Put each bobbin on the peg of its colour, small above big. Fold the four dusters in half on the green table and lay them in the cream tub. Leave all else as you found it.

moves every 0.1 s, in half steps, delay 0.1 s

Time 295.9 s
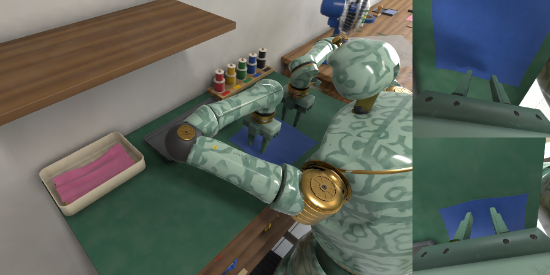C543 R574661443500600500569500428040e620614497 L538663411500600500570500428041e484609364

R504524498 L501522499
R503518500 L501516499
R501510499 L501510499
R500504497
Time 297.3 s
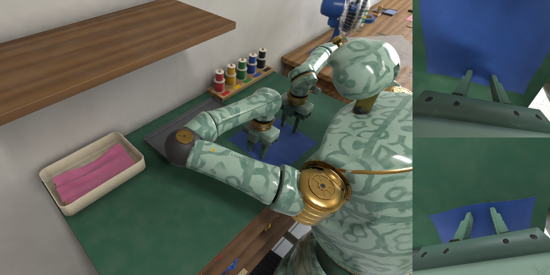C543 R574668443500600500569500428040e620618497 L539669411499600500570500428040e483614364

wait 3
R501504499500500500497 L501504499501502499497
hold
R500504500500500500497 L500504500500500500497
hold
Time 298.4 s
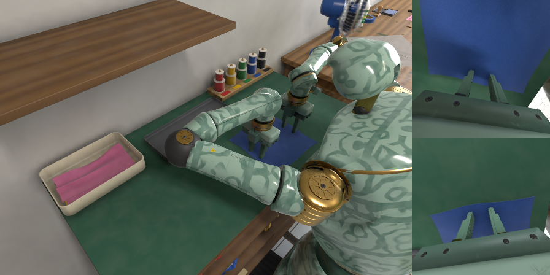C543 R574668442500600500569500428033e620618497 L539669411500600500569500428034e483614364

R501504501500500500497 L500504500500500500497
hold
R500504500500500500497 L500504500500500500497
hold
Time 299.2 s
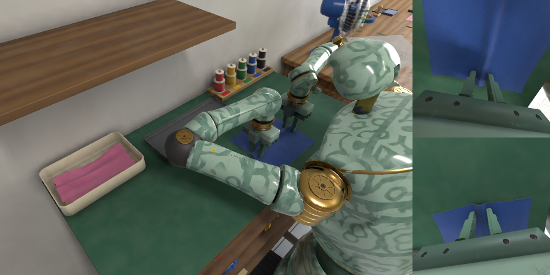C543 R574668442500600500569500428025e620618497 L539669411500600500569500428026e483614364

R500506500500498500497 L500504500500500500497
hold
R500504500500500500497 L500504500500500500497
hold
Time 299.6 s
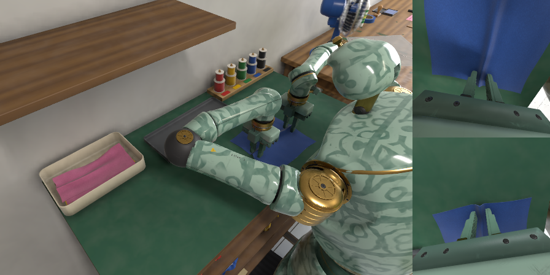C543 R574668442500600500570500428021e620618497 L539669411500600500569500428021e483614364

R500504500500500500497 L500504500500500500497
hold
R501504501500500500497 L500504500500500500497
hold
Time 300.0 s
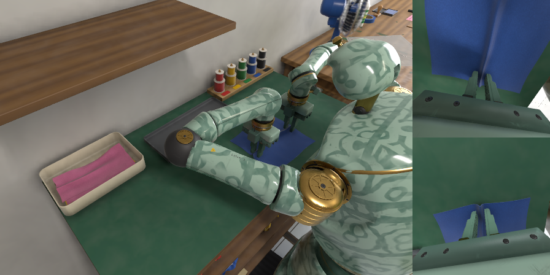C543 R574668442500600500570500428016e620618497 L539669411500600499569500428017e483614364

R500506500500500500497 L500506500500500500497
hold
R500504500500500500497 L499504499500500500497
hold
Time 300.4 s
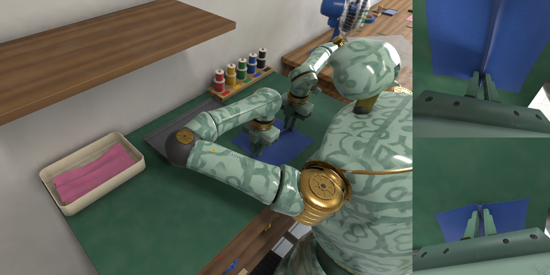C543 R574668442499600500569501428012e620618497 L539669411500600499569500428013e483614364

R501506499500500500497 L500504500500500500497
hold
R501504501500500500497 L500504500500500500497
hold
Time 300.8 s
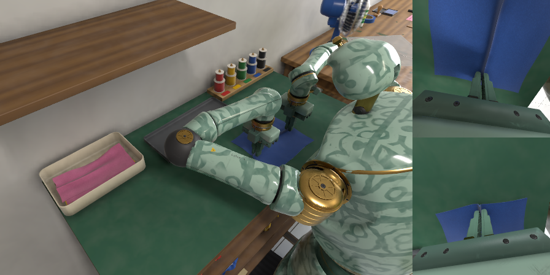C543 R574668442499600500569501428004e620618497 L539669411500600499569500428005e483614364

hold
hold
hold
R500506500501498499507 L500506500500500500507
hold
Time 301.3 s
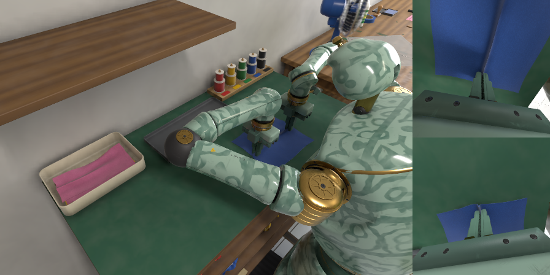C543 R574668442499600500569501428003e620618497 L539669411500600500569500428003e483614364

R500504500500500500500
L500504500
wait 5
R500502500500500500505 L500500500500500500505
R501496499 L501496499
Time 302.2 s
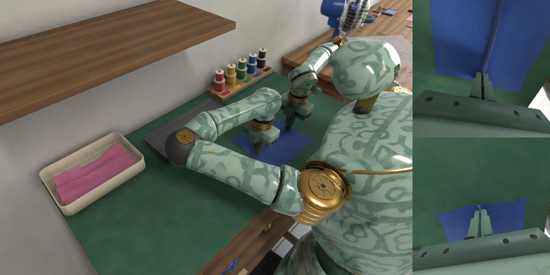C543 R574668442500600500570500428003e620618497 L539669411500600499569500428003e483614364

R501484499499500499500 L501484499
R501474499 L501474499
R500464500499500499500 L501466499
R500460500499500499500 L500462497499500499500
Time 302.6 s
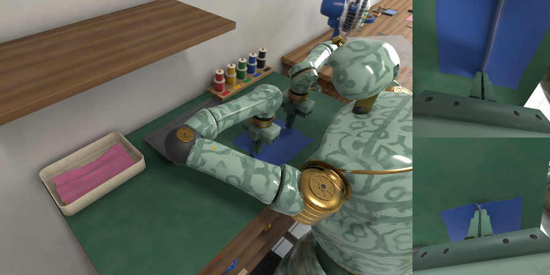C543 R574665442500600499569499428002e620617497 L539666411500600499569500428003e484612364

R501458499 L501458499
R501460499499500499500 L501458499499500499500
R501460499 L501460499499500499500
R501460499500500497500 L501460499
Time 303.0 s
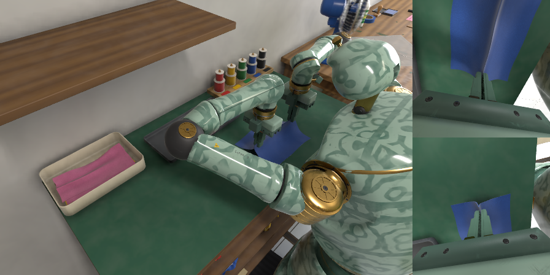C543 R574656442501600498570498428002e621612496 L539657410501600499569498428003e485606363

R500460500498500496500 L501460499499500499500
R500458500 L501460499497500497500
R501458499 L501460499
R501460499499500499500 L503460497
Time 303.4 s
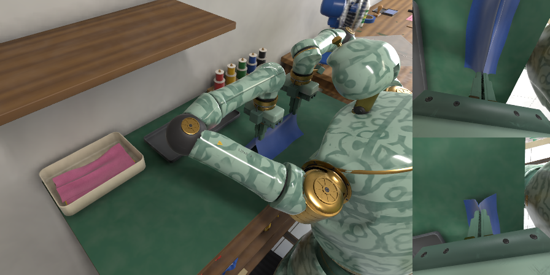C543 R574648442503600497570496428002e621607495 L539649410503600497569496428003e486600361

R501464499 L503464497
R500468500499500499500 L501470499499500499500
R500476500 L500478500
R501486499 L500486500
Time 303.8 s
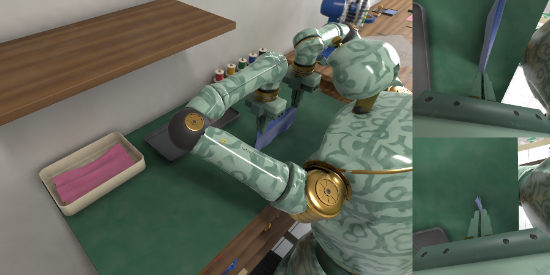C543 R574640442504600496570495428002e622602494 L539642410504600497569495428003e488595359

R501494499
hold
hold
hold
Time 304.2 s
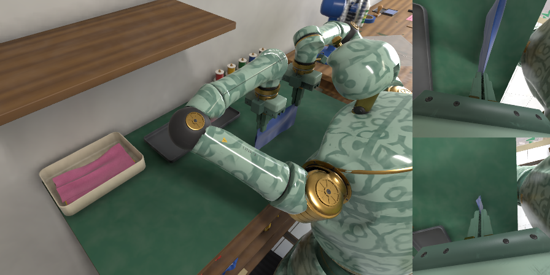C543 R574639442504600496570495428002e622601493 L539641410504600497569495428003e488594359

L501498499
hold
hold
hold
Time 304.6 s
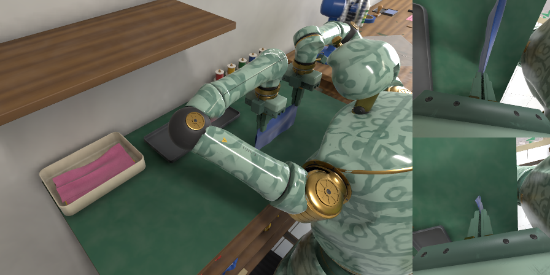C543 R574639442504600496570495428002e622601493 L539641410504600497569495428003e488594359

hold
hold
hold
hold
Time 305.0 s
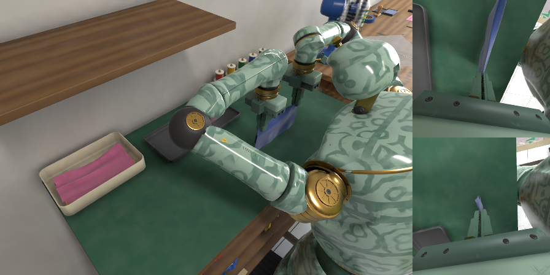C543 R574639442504600496570495428002e622601493 L539641410504600497569495428003e488594359

hold
R499500501 L499502501
R496504504499500499500 L496504504
R492508509 L492508509499500499500
R488512513499500499500 L489512512497500497500
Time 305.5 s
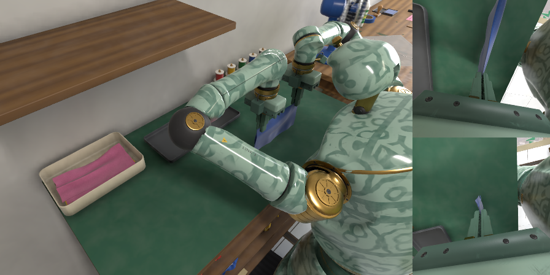C543 R574640443504600496570494428002e622601493 L539641411504600497569495428003e488595359

R483516517499500499500 L486516514497500497500
R482518519497500497500 L483518517496500499500
R481520520497502497500 L482520519496500499500
R481520520 L482520519497500497500
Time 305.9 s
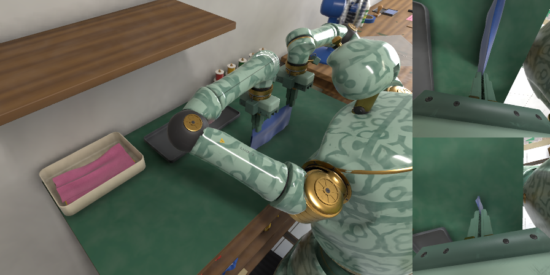C543 R571643446506600494569492429002e621603494 L536645414506600494569492428003e487598361

R481520520499500499500 L482520519
R482520519497500497500 L483522517499500499500
R483522517497500497500 L483522517497500497500
R483524517497500497500 L485522516497500497500e495528511
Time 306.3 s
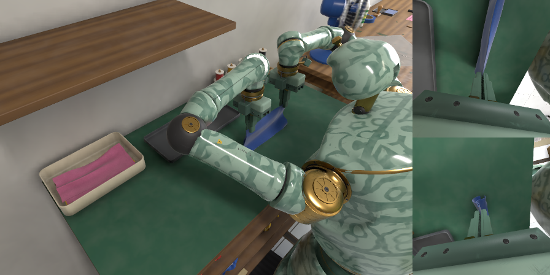C543 R566647450508599492569489428002e620606495 L532649418507599492569489429003e486602363

R483524517 L485524516
R483526517499500499500 L485524516499500499500
R485526516497500497500 L485522516497500497500
R485524516 L483522517497500497500
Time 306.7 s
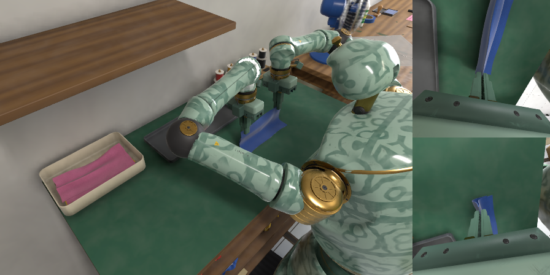C543 R563653454509599490569486429002e619609495 L528655421509599490569487429003e485607365

R485524516499500499500 L483524517
R483524517499500499500 L485524516499500499500
R483524517497500497500 L485522516499500499500
R483524517 L483522517499500499500
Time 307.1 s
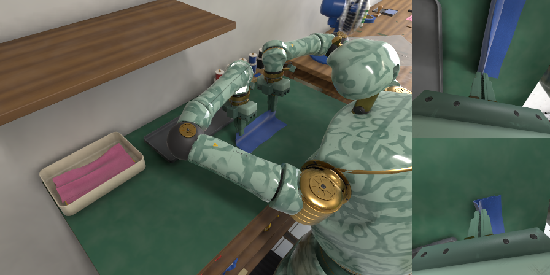C543 R559658458511599488568484429002e617611495 L525660425511599488569484429003e485612368

R485522516 L486520517
R486518514 L488516513
R490510510 L490510510
R494506506 L494506506
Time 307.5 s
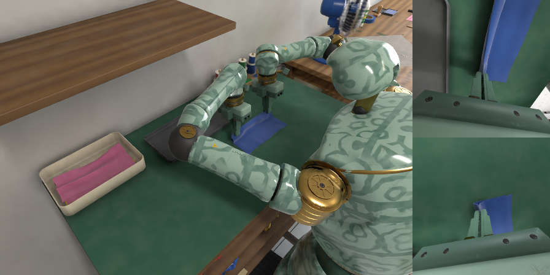C543 R556663461512598487568482429002e615614495 L521664428511599487568483429003e485615370

hold
L500500500
hold
hold
R501498499500500500540 L501498499499500499540
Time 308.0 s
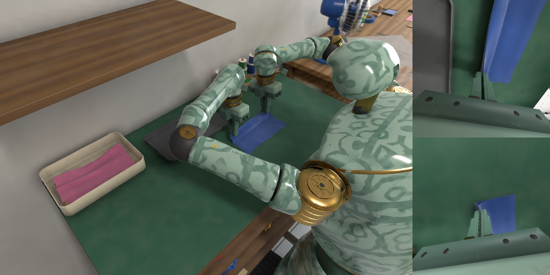C543 R555664462512598487568483429002e615614495 L521665429511599488568483429003e485616370

R501498499500500500540 L501498499499500499540
R501498499500500500532 L501498499500500500540
L501498499500500500511
hold
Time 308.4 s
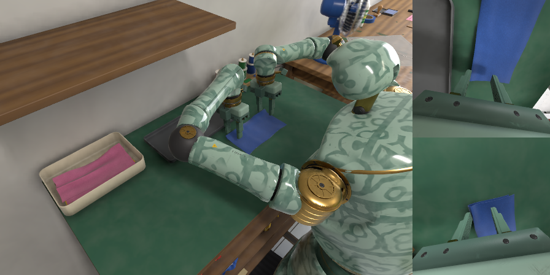C543 R555664462512598487568482429046e615614495 L521665429512598487568482429045e485616370

hold
hold
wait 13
R499500501501500501495 L499500501503500503495
R497502503504500504500 L497502503507500504500
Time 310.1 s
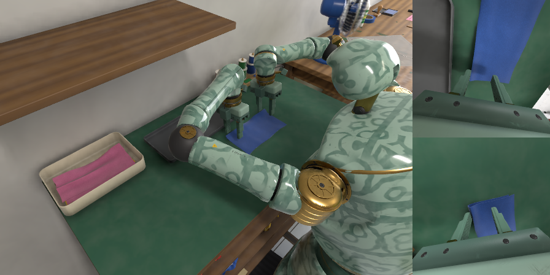C543 R555664462512598487568483429045e615614495 L521665429512598487568482429043e485616370

R496502504507500507500 L496504504509500505500
R496504504509500508500 L494504506509500508500
R494506506510500510500 L494508506510500510500
R496510504510500510500 L497510506510500510500
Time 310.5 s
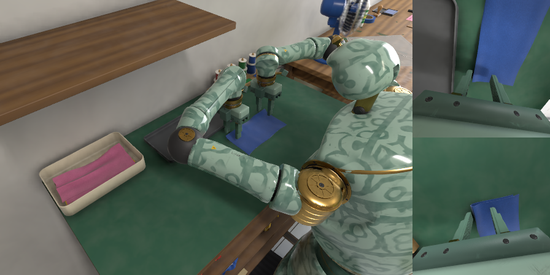C543 R554665463507599493569490428041e616614495 L519666430507600493569490428041e485617369

R499512501509500508500 L499512501510500507497
R501510499506500506500 L501510499506500506497
R501506499 L501506499503500503500
hold
